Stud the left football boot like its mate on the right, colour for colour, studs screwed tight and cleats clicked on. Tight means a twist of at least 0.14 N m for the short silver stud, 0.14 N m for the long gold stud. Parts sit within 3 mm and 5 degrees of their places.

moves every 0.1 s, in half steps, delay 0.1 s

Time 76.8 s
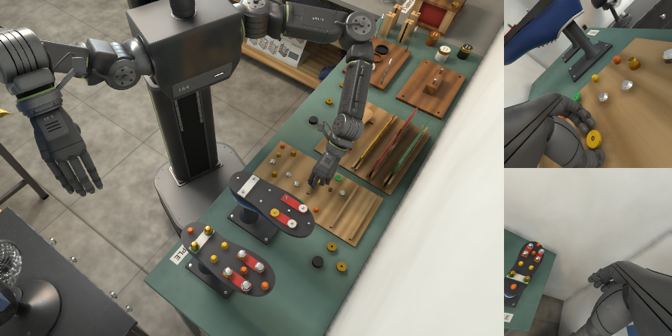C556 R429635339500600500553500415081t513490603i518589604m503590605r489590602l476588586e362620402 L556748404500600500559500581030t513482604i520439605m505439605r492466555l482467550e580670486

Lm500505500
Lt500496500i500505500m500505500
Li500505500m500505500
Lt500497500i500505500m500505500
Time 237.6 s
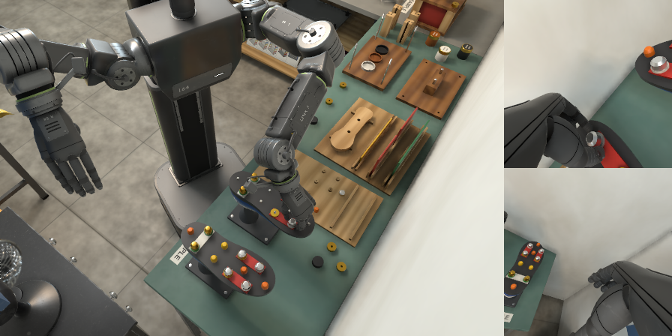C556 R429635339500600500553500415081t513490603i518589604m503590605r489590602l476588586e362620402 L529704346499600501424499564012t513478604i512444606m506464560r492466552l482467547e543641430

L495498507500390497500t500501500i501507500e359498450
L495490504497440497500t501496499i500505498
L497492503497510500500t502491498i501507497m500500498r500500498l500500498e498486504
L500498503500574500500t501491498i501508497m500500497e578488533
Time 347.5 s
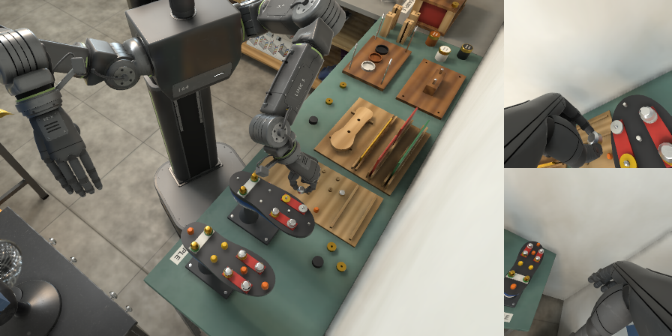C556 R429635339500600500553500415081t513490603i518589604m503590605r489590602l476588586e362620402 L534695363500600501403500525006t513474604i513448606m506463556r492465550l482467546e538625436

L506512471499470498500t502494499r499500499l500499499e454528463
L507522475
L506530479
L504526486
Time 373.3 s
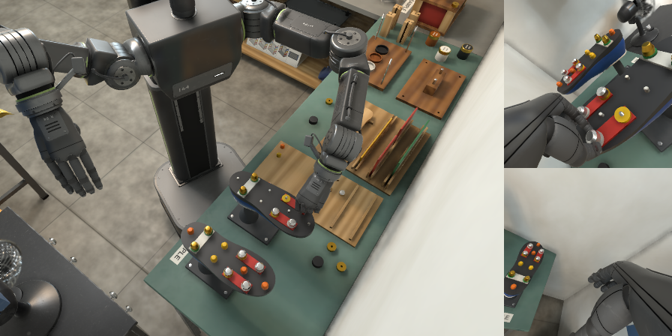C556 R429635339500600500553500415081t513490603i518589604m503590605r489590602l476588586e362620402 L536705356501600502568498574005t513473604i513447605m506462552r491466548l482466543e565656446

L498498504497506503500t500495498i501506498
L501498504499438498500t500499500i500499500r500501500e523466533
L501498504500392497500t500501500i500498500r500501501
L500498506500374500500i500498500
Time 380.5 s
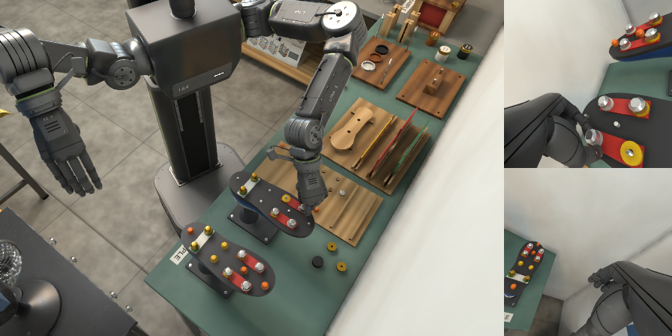C556 R429635339500600500553500415081t513490603i518589604m503590605r489590602l476588586e362620402 L536705357499600502461498592011t512477604i513443605m505463555r492465549l482465545e559637445

L503496500497354497500t501496501i500501501m500500506r500501506l501502505
L500498503500352497500i500507501e387504418
L497498505500366497500t500495500i500509500e372496426
L495496504500408497500t501496499i500502499
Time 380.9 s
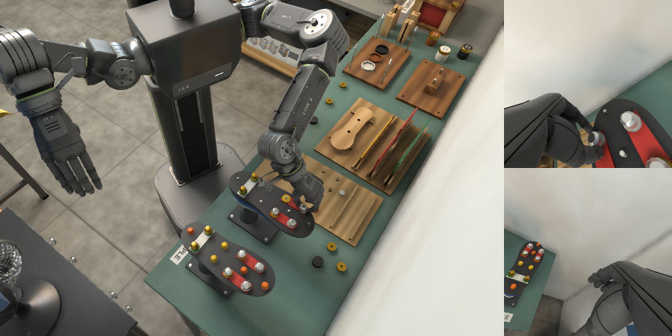C556 R429635339500600500553500415081t513490603i518589604m503590605r489590602l476588586e362620402 L537705357499600500406499534009t511477605i513447606m505464562r492466555l482467550e545636434

L496496501500464497500t503491497i501503498m500500499r500500499l500499499
L498498501500530500500t504486495i502508496m500500497r500500497l500500498
L501498504501578502500t503488496l501500498
L501498504501608502500t502487496i501509496m500500497r500500498l501500498e591494556
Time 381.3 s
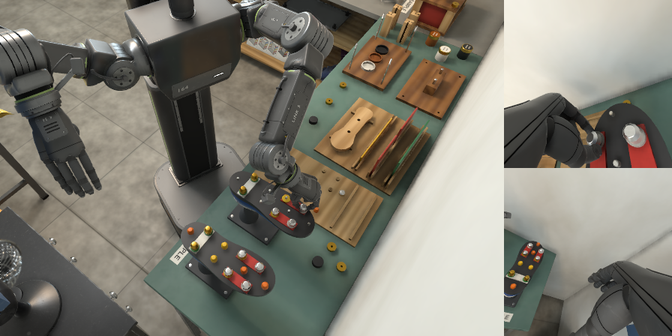C556 R429635339500600500553500415081t513490603i518589604m503590605r489590602l476588586e362620402 L536705356501600500402501519006t511475604i514449604m505463560r492466553l482467549e534634428

L498498504501620502500m500500497r500500498l501500498e606514564
L498498501501624502500r500500498l500500498
L500498503498626501500m500500497r500500498l500500498
L498496504498626501500t500488496r500500498l500500498
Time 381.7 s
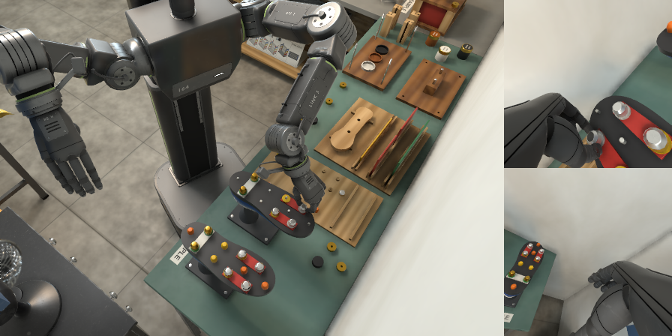C556 R429635339500600500553500415081t513490603i518589604m503590605r489590602l476588586e362620402 L536705357500600501435499576006t513474604i513449604m506463557r492466551l482467546e549634438

L498496504498626501500i502510497m500500498r500500498e569540552
L500496503498626501500i502512497m500500498r500499498l500499498
L500498503497626503500
L500498503497626503500
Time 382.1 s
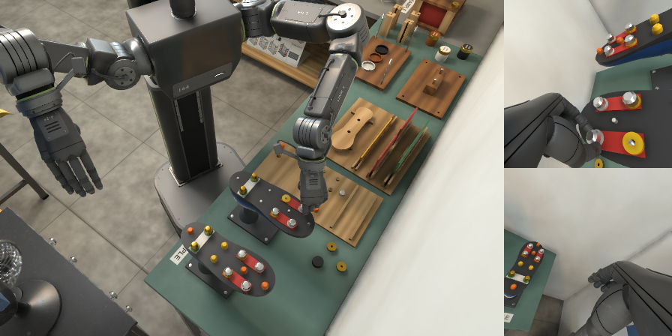C556 R429635339500600500553500415081t513490603i518589604m503590605r489590602l476588586e362620402 L536705357501600502500498600005t512472603i513447605m506463554r492466548l482466544e561640447

L500498503497614503500t499490497i502512496m500499499r500499499l500499499
L500498503497580505500
Lt499493498i501508497
Lt501499500i501502500m500501500l500501500
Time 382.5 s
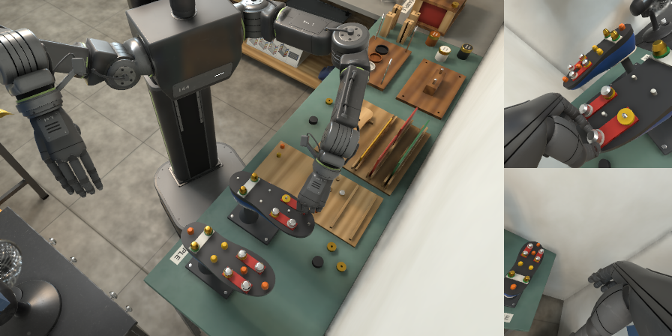C556 R429635339500600500553500415081t513490603i518589604m503590605r489590602l476588586e362620402 L537705356501600500555500584005t512472603i513447605m506462553r492465547l482465543e566653448

Lt501501500i500499500m500501501r500501501
L495498504500502500500t501502500i500499500
Lt501502500i500499500
Lt501502500i500499500
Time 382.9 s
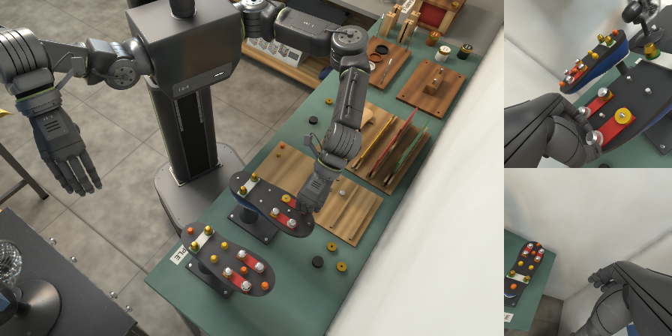C556 R429635339500600500553500415081t513490603i518589604m503590605r489590602l476588586e362620402 L536705357500600500558500581008t512475604i513445605m506463554r492466548l482466543e566655447

hold
hold
hold
L504478507t500502500i500498500
L512460514500498500500
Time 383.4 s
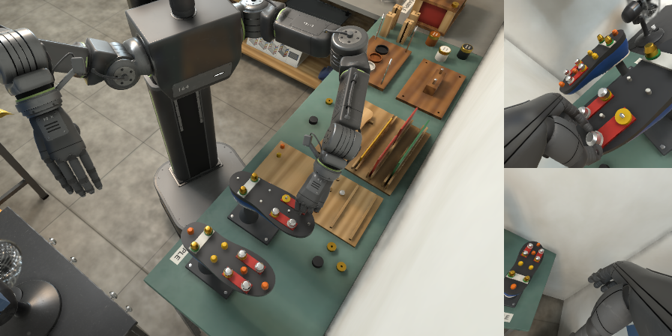C556 R429635339500600500553500415081t513490603i518589604m503590605r489590602l476588586e362620402 L536705356500600500558500581010t512476604i513444605m506463554r492466548l482466543e565655447

L532446533500492500500t500503500i500498500m500500503r500500502l501500501e518468532
L554444554500486500500t500503500i500498500m500500505r500500503l501501504e531468558
L576464572500482500500m500500505r500501503e543478580
L588490583500482500500t500502500m500500505r500500505e545490588
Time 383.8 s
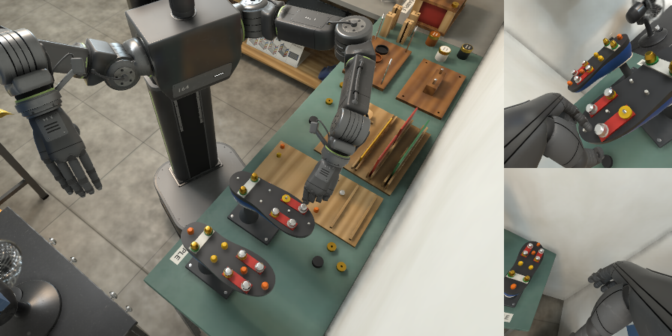C556 R429635339500600500553500415081t513490603i518589604m503590605r489590602l476588586e362620402 L542696362500600500554500584015t512479604i513441605m506463558r492466550l482467546e568651452

L589526584500478500500t500502501l500499503
L582554580501476502500l500500503
L574578573501476502500m500500501l500500501
L568592566500476500500l500500501
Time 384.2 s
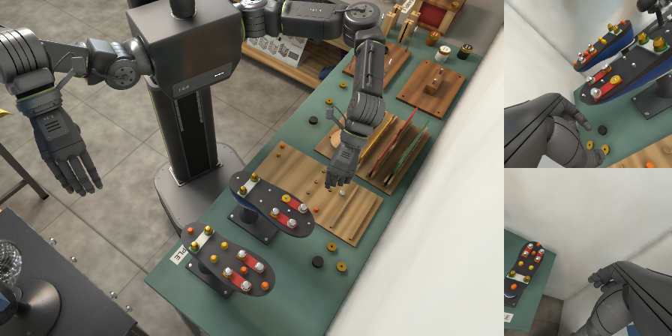C556 R429635339500600500553500415081t513490603i518589604m503590605r489590602l476588586e362620402 L556701375500600499543501590017t512482605i513440605m506463561r492466555l482467549e576651467

L562602563502478499500r500500501
L560602560502478499500e515536554
L554596554500476500500e510528542
L546584547500476500500
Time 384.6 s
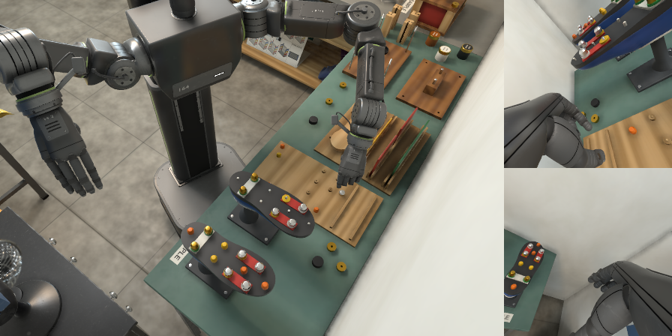C556 R429635339500600500553500415081t513490603i518589604m503590605r489590602l476588586e362620402 L567718385500600500531500595017t512482605i513440605m506464562r492466556l482467550e579658478

L538572538500482500500
L530562532500488500500
L524560524
L520558520
